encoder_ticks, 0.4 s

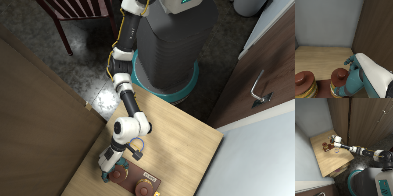R joints 28 33 88 -7 -77 84, 568 -545 142, 50 -5 -86, 15 -98 14, 51, tips 15 1 124, 15 92 126, 7 43 73, -10 41 64, -21 39 59. Torso joints 327. Base. Camera 555 -416 1080, -22 11 -97, 41 91 1
2368,2425,3045,1972,1175,3006,51,15,1,124,15,92,126,7,43,73,-10,41,64,-21,39,59,327,0,0,2048

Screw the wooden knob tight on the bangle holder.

2380,2469,3042,2103,1194,2783,51,15,2,124,16,93,126,7,44,75,-10,40,65,-21,39,60,327,0,0,2048
